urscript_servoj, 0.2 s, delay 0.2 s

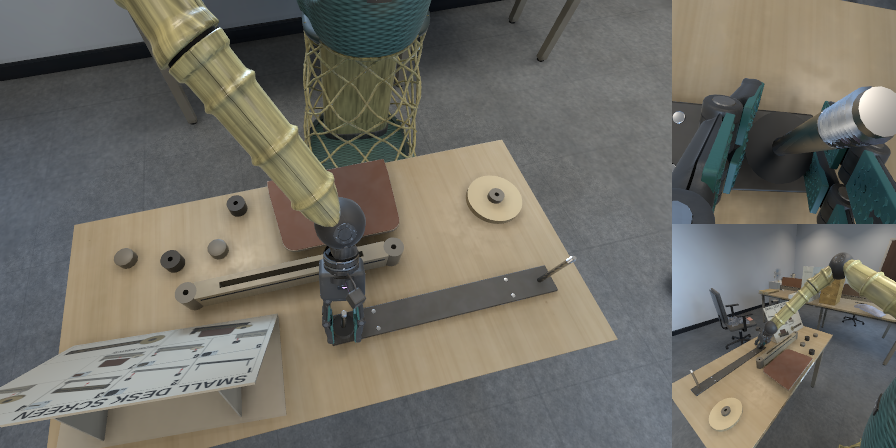R joints 116 20 32 97 60 34 99, 903 -139 791, 58 -1 -81, -2 -100 0, 40. Torso joints 585. Base. Camera 1043 -154 1507, -46 2 -89, 7 100 -1
servoj([2.0163, 0.3496, 0.5579, 1.6890, 1.0545, 0.5860, 1.7340])
rq_move(165)
set_torso([0.585])
set_base([0.000, 0.000, 0.0000])

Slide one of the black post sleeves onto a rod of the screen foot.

servoj([2.0146, 0.3504, 0.5595, 1.6876, 1.0563, 0.5875, 1.7305])
rq_move(119)
